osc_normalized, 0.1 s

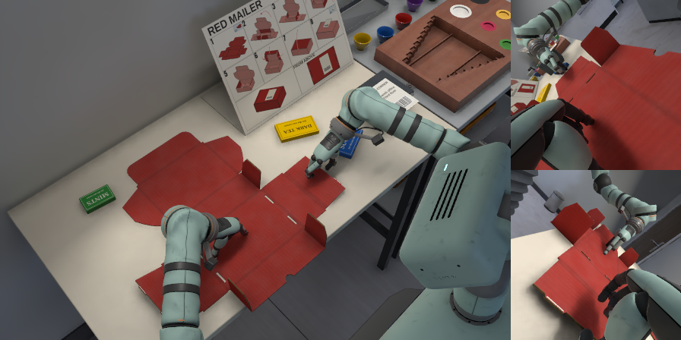R 516 -232 16, 2 18 -98, 12 98 18, 25, tips 13 13 90, 13 65 91, 5 37 62. L 525 57 11, 0 0 -100, 2 100 0, 60, tips 13 11 103, 13 -87 105, 5 -37 62. Base. Camera 33 432 1116, 44 -41 -80, -69 -72 -1

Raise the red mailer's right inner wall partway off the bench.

[0.004, 0.002, 0.002, 0.000, 0.000, 0.000, 0.37, 0.000, 0.000, 0.000, 0.000, 0.000, 0.000, 0.000, 0.000, 0.000, 0.000, 0.000, 0.000, 0.000, 0.000, 0.000, -0.10, 0.000, 0.000, 0.000, -0.004, -0.007, 0.002, 0.000, 0.000, 0.000, 0.000, 0.000, 0.000]
